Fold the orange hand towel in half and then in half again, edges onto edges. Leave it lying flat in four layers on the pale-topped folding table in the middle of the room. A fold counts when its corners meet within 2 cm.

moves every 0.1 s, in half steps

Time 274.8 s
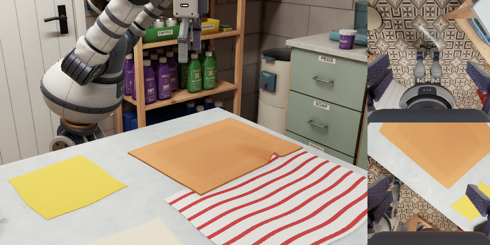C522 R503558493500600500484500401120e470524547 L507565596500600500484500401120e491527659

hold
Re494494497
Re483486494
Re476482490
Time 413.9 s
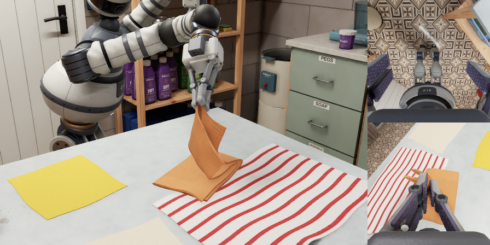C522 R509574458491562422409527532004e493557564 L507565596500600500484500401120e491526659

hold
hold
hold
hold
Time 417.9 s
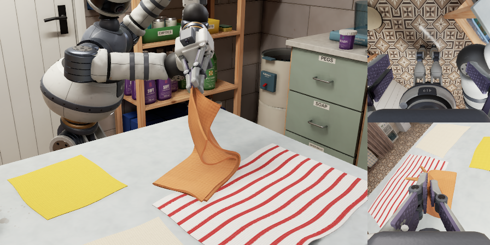C522 R507568470496551414410536525004e495584568 L507565596500600500484500401120e491526659

R525498516499504507500e501508497
R527504503501504506500
R525508488504504507500
R520510478506504506500
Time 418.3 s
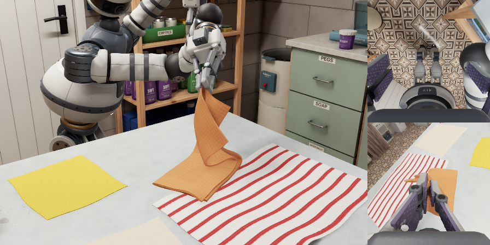C522 R512569471491551415409531528004e496585566 L507565596500600500484500401120e491526659

R516512475507502505500
R514512476506502506500
R510508485
hold
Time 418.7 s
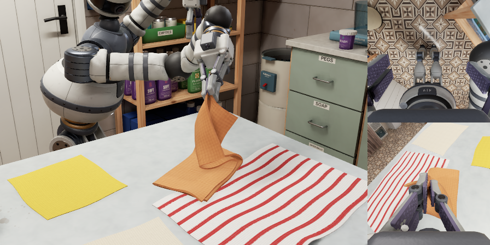C522 R515572466487554417409527531004e496582560 L507565596500600500484500401120e491526659

hold
hold
hold
hold
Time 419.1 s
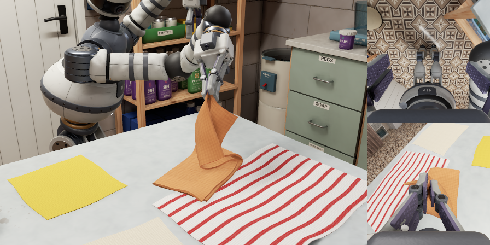C522 R515572466488554417409527531004e496583560 L507565596500600500484500401120e491526659

hold
hold
hold
hold
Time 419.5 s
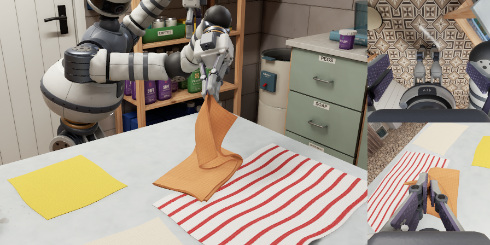C522 R515572466488554417409527531004e496583560 L507565596500600500484500401120e491526659

hold
hold
hold
hold
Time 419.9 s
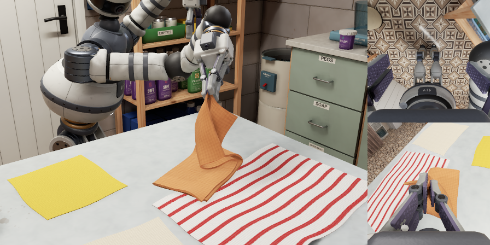C522 R515572466488554417409527531004e496583560 L507565596500600500484500401120e491526659

R484496500500498496500
R469490501500494491500
R462488502499494489500e497504515
R464490501498496492500
